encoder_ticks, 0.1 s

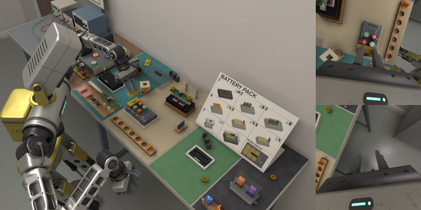R joints 47 63 -29 126 -115 103 52, 429 -302 153, 42 -5 -90, -12 -99 0, 40. L joints 62 89 -54 130 -85 69 -1, 375 279 144, 34 -32 -88, -67 -74 0, 23. Torso joints 393. Base. Camera 513 -854 1186, -1 70 -71, 100 1 1
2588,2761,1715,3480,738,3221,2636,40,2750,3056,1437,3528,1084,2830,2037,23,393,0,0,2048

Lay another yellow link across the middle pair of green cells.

2590,2760,1714,3480,737,3223,2637,40,2750,3058,1436,3529,1084,2827,2036,0,393,0,0,2011
